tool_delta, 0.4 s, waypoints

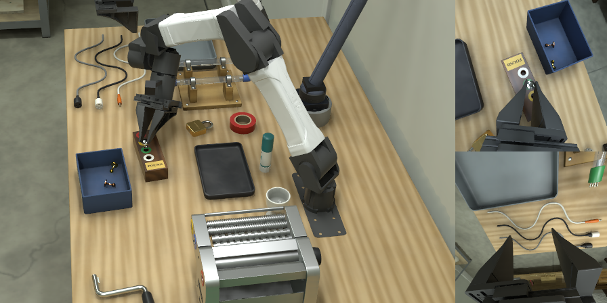R -195 992 1694, -3 100 2, 22 2 -97, 75. L -130 1047 1290, -17 82 -54, -95 1 30, 15. Camera 1110, 3 64 77, 100 -5 0

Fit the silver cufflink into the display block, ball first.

R500500500 L500500504499501500499
